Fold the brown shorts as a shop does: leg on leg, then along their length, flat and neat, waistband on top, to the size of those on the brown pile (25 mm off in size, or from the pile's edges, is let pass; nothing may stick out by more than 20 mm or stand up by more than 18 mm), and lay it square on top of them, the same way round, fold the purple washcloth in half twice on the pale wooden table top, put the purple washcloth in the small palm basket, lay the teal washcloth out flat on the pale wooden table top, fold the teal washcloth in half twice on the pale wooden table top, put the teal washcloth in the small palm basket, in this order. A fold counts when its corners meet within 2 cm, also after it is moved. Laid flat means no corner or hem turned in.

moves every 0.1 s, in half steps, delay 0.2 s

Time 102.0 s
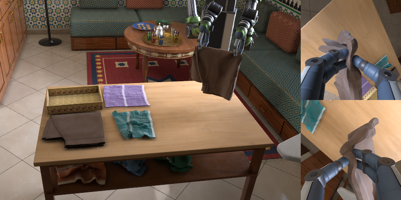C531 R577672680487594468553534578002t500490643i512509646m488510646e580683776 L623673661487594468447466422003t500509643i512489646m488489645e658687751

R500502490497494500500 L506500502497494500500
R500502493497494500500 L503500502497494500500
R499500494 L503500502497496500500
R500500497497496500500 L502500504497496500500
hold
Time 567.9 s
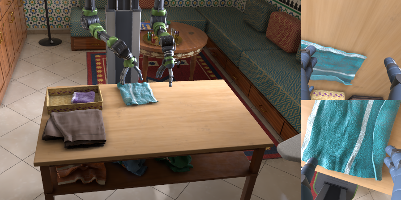C531 R480745710513595471418494443126t500427645i512571647m488571646e404677782 L530732691484597483546493412126t500573645i512428647m488428646e518678801

R495490469498462503500 L483516507501506506500
R497492469498460503500 L481518506501506506500
R497494469498460503500 L480520508501508506500
R497496469498458503500 L477520508501508506500
R499498467499458504500 L474522509503508507500
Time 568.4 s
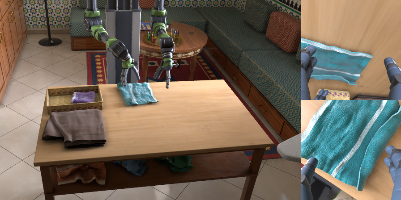C531 R478742702520595475442491419126t500427645i512571647m488571646e410678775 L526736692479597486542496410126t500573646i512428647m488428646e518678801

R500498466498458506500 L473522508503508507500
R502500465497460505500 L474522506501506506500
R504502466498460503500 L474524506501506506500
R506504467498460503500 L474524506501508506500
R506506467498460503500 L472522505503508507500
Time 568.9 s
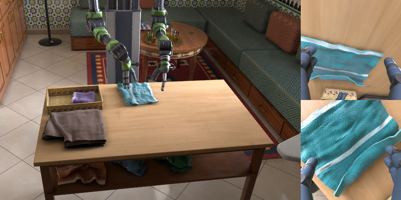C531 R479742695524595480468488406126t500427645i512571647m488571646e416677764 L521740693474596488538499407126t500573646i512428647m488428646e518678802

R506508467498462503500 L472522505501506506500
R507510469498464503500 L473520503501506506500
R509510470498466503500 L475522504501506506500
R510510472498466503500 L478518504
R510510472498468503500 L479518505502504504500
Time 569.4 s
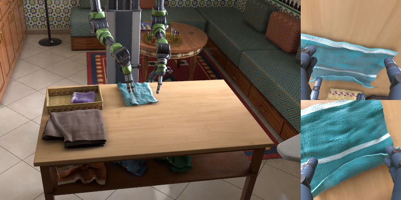C531 R480743687527595487501486401126t500427645i512571647m488571646e423675752 L514745694469595491532502405126t500573646i512428647m488428646e519678801

R508510474498470503500 L480514503500504503500
R509512477498474503500 L484514501500504503500
R506516485499482502500 L489516502
R502518494 L492518501
R498522499 L493522503
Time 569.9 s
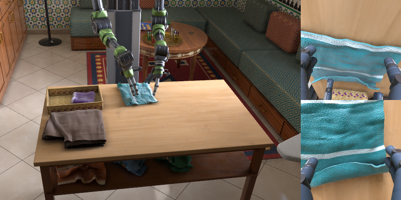C531 R482745681528596492525485404126t500427645i512571647m488571646e429671742 L510749695467594493529503404126t500573646i512428647m488428646e519678800

R496526502 L494528501
R497526500 L494528501
R497524500 L496522499
L497514500
hold
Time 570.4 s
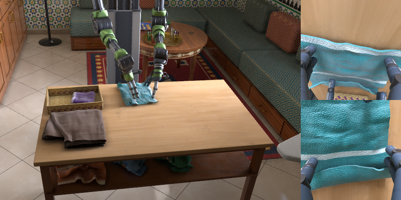C531 R482750681528596493527485405126t500427645i512571647m488571646e430669739 L508754695466594493529504404126t500573646i512428647m488428646e519678799

hold
R499502502
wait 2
R498502499
R496504499502500501500
R493504500 Lt500499499
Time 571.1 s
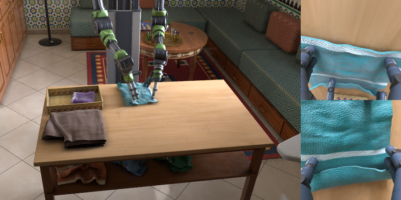C531 R482752680528596492527485405126t500427645i512571647m488571646e431669739 L508755695467594493529503404126t500573646i512428647m488428646e519678798

R493506500
R490506500502500501500
R488506499
R484504499504500501500 Lt500501501
R482504497
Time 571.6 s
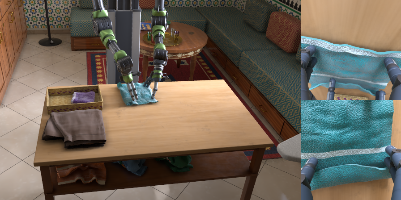C531 R481752680527596493527486405126t500427645i512571647m488571646e431669738 L508755695467594493529503404126t500572645i512428647m488428646e519678798

R480504498
R480504498502500501500
R478502497
R478502497503500502500 Lt500499500
R477502498
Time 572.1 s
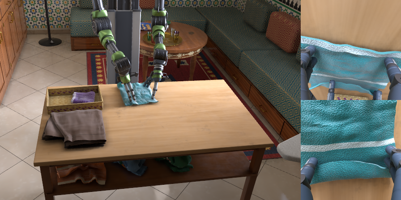C531 R477753679527596496527488404126t500427645i512571647m488571646e430669737 L508755695467594493529503404126t500573646i512428647m488428646e519678798

R477502498503500500500
R477502498
R480502498502500501500
R487502498502500501500 Lt500500499
hold
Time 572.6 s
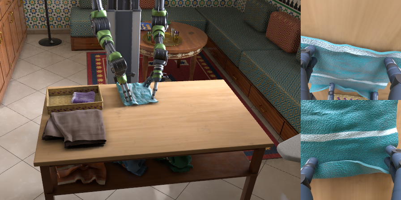C531 R472753679526596498527490404126t500427645i512571647m488571646e428669737 L508755695467594493529503404126t500573646i512428647m488428646e519678798

hold
hold
Lt500500501
hold
R500500503
hold
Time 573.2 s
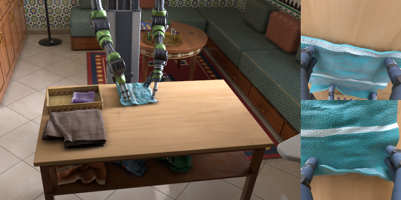C531 R470753678526597498527491404126t500427645i512571647m488571646e427669736 L508755695467594493529503404126t500573645i512428647m488428646e519678798

R499500502
hold
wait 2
R496498502
R492496501
R488494499 Lt500500499
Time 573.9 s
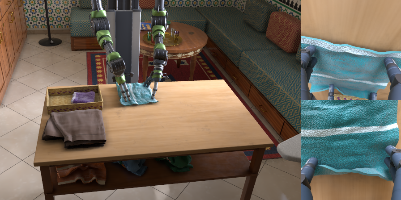C531 R470753678526597498527491404126t500427645i512571647m488571646e427669737 L508755695467594493529503404126t500573646i512428647m488428646e519678798

R487494498
R485494497
R484494499
R482496497502498501500 Lt500500501
R482498497
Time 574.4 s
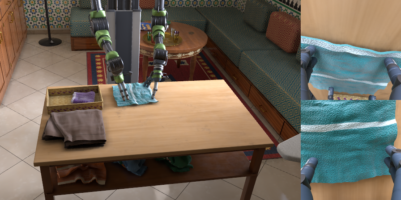C531 R467751678526597498527491404126t500427645i512571647m488571646e426670738 L508755695467594493529503404126t500573645i512428647m488428646e519678798

R482500497
R481502499
R481504499
R481506499500498500500
R484508499
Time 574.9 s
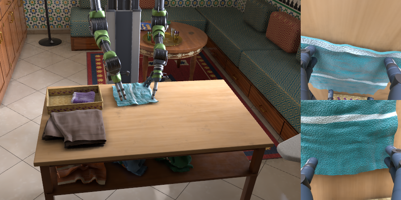C531 R463751677525597499528492404126t500427645i512571647m488571646e425670738 L508755695467594493529503404126t500573646i512428647m488428646e519678798

R484510499
R487510498 Lt500500499
R488508499
R493506500
hold
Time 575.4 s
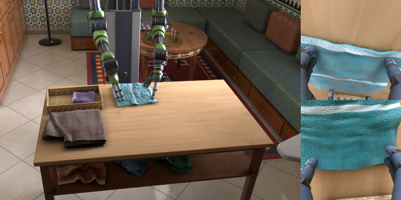C531 R460752677526597500529492405126t500427645i512571647m488571646e424670737 L508755695467594493529503404126t500573646i512428647m488428646e519678798

hold
Lt500500501
hold
R499500502m500501500
R498488503491500499500 L499498502501500498500
R495476507485500497500 L499492502501500496500
R496472509480494498500 L499486502502502494500
R497478508480484501500 L499482502500502493500
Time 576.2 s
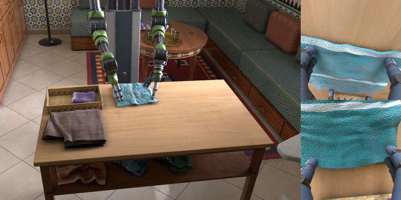C531 R459752677525597499529492405126t500427645i512571647m488572646e423670738 L508755695467594493529503404126t500573646i512428647m488428646e519678798

R498484506480474503500 L499480502501502491500
R499488504482466505500 L499480502502502490500
R499488504484464506500 L499480502504502488500
R498490503484462509500 L500478503502502487500
R498490503486462510500 L499478504502504487500
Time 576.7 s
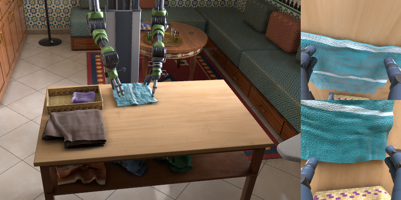C531 R458747678526596487542477412126t500427645i512571647m488572646e421674748 L508751695473596495528503404126t500573646i512428647m488428646e519678799

R499490504486462510500 L500480507503504485500
R499490504486462510500 L500484507501504484500
R498492506488460511500 L500488507501502484500
R499492504489460509500 L501490506503502485500
R499494504490460510500 L501492508502502487500
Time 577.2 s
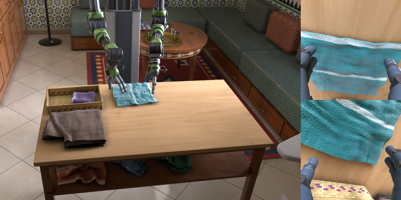C531 R458744678524596484567472431126t500427645i512571647m488572646e420675753 L508746696483599497526502403126t500573646i512428647m488428646e519678799

R498494503490460510500 L501496508502502487500
R499494504489458512500 L501498508504504488500
R498494506490458510500 L501500508502502490500
R499494504490458510500 L500500507501502491500
R499496504492458511500 L500502507500502493500
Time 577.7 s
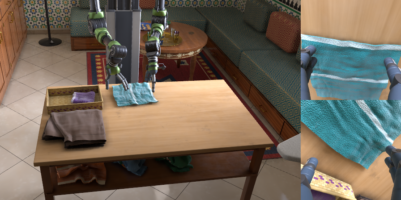C531 R458742679522596484585473456126t500427645i512571647m488572646e420676756 L509744697493600499524501403126t500573646i512428647m488428646e520678800

R499496504492458511500 L501502506502502494500
R498498506492458511500
R499498504493458510500
R498500506495458511500
R500500507495456511500
